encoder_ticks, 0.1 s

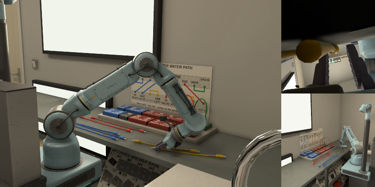R joints 45 50 -5 95 -12 104 -24, 375 -269 17, -26 75 -61, -94 -34 -1, 27. Torso joints 539. Base. Camera -575 -856 474, 79 58 -19, 59 -81 2
2559,2621,1987,3134,1908,3226,1780,27,539,0,0,2048

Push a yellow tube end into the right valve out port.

2555,2624,1984,3134,1914,3216,1785,0,539,0,0,2048
